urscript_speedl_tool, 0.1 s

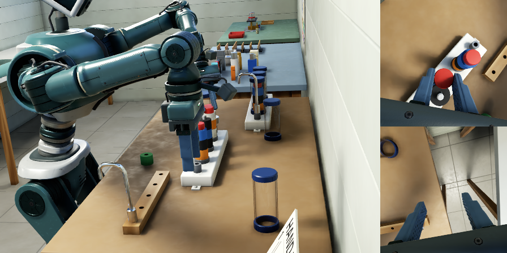R -24 351 911, 2 100 0, -18 0 -98, 58. L 23 406 1466, 17 87 -47, -95 1 -32, 29. Base. Camera 588, -2 30 95, 100 8 0

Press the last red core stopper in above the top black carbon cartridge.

speedl(in_tool([0.000, 0.000, 0.000, 0.00, 0.00, 0.00]), a=5) # right
rq_move(120) # right
speedl(in_tool([0.000, 0.000, 0.000, 0.00, 0.00, 0.00]), a=5) # left
rq_move(208) # left
set_base([0.000, 0.000, 0.00])
